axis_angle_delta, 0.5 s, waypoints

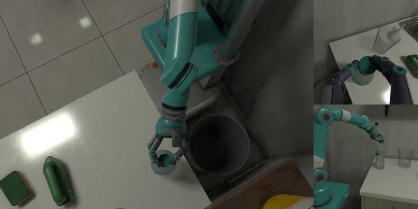R 355 415 236, 48 63 -61, 86 -47 19, 24, tips 0 -18 122, 10 17 122, -10 23 123. Camera 398 442 955, -13 -22 -97, -87 49 0

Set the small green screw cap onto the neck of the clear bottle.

position: 0.2 0.2 -0.6; rotation: 0.01 0.02 -1.00 27.7; gripper: 1.0; thumb: 0.0 0.5 -0.1; index: 0.0 -0.2 0.0; middle: 0.0 -1.0 -0.2
